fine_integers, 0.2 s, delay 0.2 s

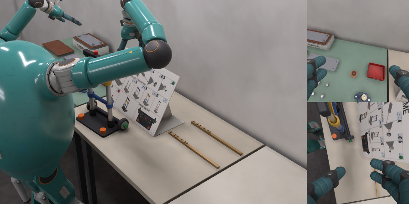R 337 -262 1167, 13 10 -99, 93 -36 8, 40, tips 0 -29 145, 12 28 147, -12 28 147. L 539 298 1143, 77 -9 -63, -11 -99 0, 105, tips 0 62 146, 12 -60 146, -12 -60 146. Base. Camera -799 -1170 1823, 70 50 -52, 58 -82 -1
33674,-26229,116685,-25738,-17689,-2514,4050,0,-2928,14525,1151,2837,14672,-1152,2827,14661,53888,29801,114307,27867,-1497,13267,10484,0,6160,14578,1151,-6035,14640,-1151,-6035,14640,0,0,0

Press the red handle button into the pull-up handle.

34008,-33870,113602,-26706,-13993,-4541,4023,0,-2939,14522,1151,2849,14666,-1152,2799,14652,53868,29832,114303,27881,-1488,13272,10491,0,6225,14534,1151,-5965,14650,-1151,-5965,14650,-12,5,0
